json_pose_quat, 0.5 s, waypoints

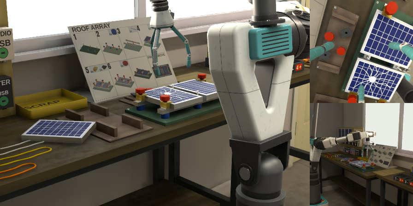R 617 -270 118, -8 -9 -99, -99 15 6, 139, tips 0 -76 200, 66 38 200, -66 38 200. Base. Camera -681 981 525, 71 -65 -29, -68 -74 0
{"arm": {"position": [0.617, -0.270, 0.118], "rotation": [0.057, 0.652, -0.756, 0.008], "gripper": 0.139, "thumb": [0.000, -0.076, 0.200], "index": [0.066, 0.038, 0.200], "middle": [-0.066, 0.038, 0.200]}, "base": [0.000, 0.000, 0.000]}

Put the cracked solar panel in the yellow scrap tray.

{"arm": {"position": [0.543, -0.195, 0.112], "rotation": [0.002, 0.699, -0.715, 0.000], "gripper": 0.162, "thumb": [0.000, -0.088, 0.200], "index": [0.076, 0.044, 0.200], "middle": [-0.076, 0.044, 0.200]}}
